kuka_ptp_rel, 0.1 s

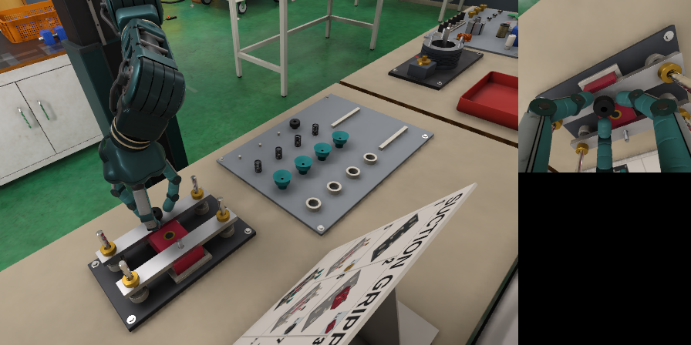R joints 29 33 54 -34 -105 -59, 448 -273 924, 6 -4 -100, 89 46 4, 35, tips 0 -25 153, 22 13 153, -22 13 152. Torso joints 835. Base. Camera 869 -424 1350, -53 53 -66, 74 67 -6

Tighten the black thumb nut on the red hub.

PTP_REL {A1 -0.47, A2 -2.94, A3 4.93, A4 -1.82, A5 5.56, A6 -10.28}
GRIP(34.4)
